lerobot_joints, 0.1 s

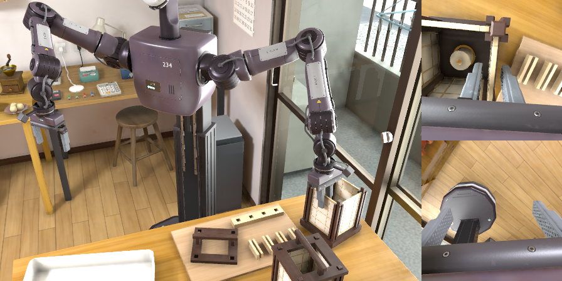R joints -42 134 43 112 -70 25 147, 451 -256 1077, 0 0 -100, 0 -100 0, 110. L joints 46 123 -83 105 -47 6 -40, 206 648 950, 9 15 -98, 87 -49 0, 25. Torso joints 781. Base. Camera 1355 784 1879, -76 -37 -53, -43 90 -1
{"right_j1.pos": -41.9, "right_j2.pos": 133.7, "right_j3.pos": 43.0, "right_j4.pos": 112.3, "right_j5.pos": -70.0, "right_j6.pos": 25.4, "right_j7.pos": 147.2, "right_grip.pos": 100, "left_j1.pos": 46.0, "left_j2.pos": 122.9, "left_j3.pos": -82.6, "left_j4.pos": 104.6, "left_j5.pos": -47.5, "left_j6.pos": 6.4, "left_j7.pos": -40.4, "left_grip.pos": 22, "t1.pos": 780.7, "forward.pos": 0.0, "left.pos": 0.0, "turn_left.pos": 0.0}

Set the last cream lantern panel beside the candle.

{"right_j1.pos": -41.9, "right_j2.pos": 133.7, "right_j3.pos": 43.0, "right_j4.pos": 112.4, "right_j5.pos": -70.0, "right_j6.pos": 25.4, "right_j7.pos": 147.2, "right_grip.pos": 100, "left_j1.pos": 46.0, "left_j2.pos": 123.0, "left_j3.pos": -82.3, "left_j4.pos": 104.6, "left_j5.pos": -47.8, "left_j6.pos": 6.6, "left_j7.pos": -40.4, "left_grip.pos": 26, "t1.pos": 780.8, "forward.pos": -0.1, "left.pos": 0.1, "turn_left.pos": 0.0}
